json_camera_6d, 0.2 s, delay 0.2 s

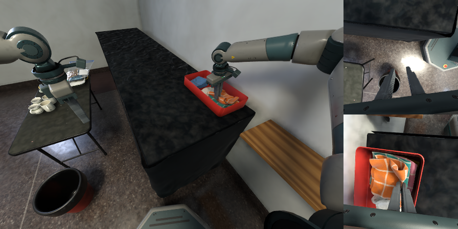R 269 -106 730, 20 60 77, -86 48 -15, 4. L -352 8 493, 0 70 72, 67 53 -51, 34. Base. Head -6 46. Camera 522, 0 -69 -72
{"right": {"position": [0.269, -0.106, 0.730], "rotation": [0.461, 0.638, -0.617, -0.864, 0.482, -0.147], "gripper": 0.004}, "left": {"position": [-0.352, 0.008, 0.493], "rotation": [0.739, -0.484, 0.469, 0.674, 0.531, -0.513], "gripper": 0.034}, "base": [0.000, 0.000, 0.000], "head": [-0.099, 0.799]}

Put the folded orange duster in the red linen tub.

{"right": {"position": [0.266, -0.101, 0.733], "rotation": [0.462, 0.638, -0.616, -0.866, 0.476, -0.156], "gripper": 0.004}, "left": {"position": [-0.352, 0.008, 0.493], "rotation": [0.739, -0.485, 0.468, 0.674, 0.531, -0.513], "gripper": 0.034}, "base": [0.000, 0.000, 0.000], "head": [-0.100, 0.799]}
